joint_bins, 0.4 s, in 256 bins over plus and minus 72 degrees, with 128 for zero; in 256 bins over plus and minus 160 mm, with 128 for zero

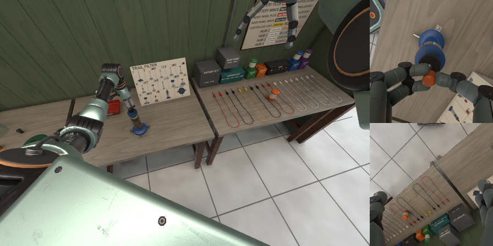R joints 112 -20 4 8 -115 -68, 624 -19 670, 0 0 -100, 0 100 0, 126, tips 0 -75 146, 12 74 147, -12 74 147. L joints 33 37 60 31 -98 -137, 533 539 241, -1 -1 -100, 50 87 -2, 3, tips 0 11 129, 12 -10 131, -12 -7 131. Torso joints 894. Base. Camera 124 29 865, 54 21 -81, 37 -93 0

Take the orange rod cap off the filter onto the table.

128 128 128 128 128 128 255 128 128 128 128 128 128 128 128 128 125 131 133 132 126 129 0 128 129 129 128 128 128 128 128 128 128 128 128 128
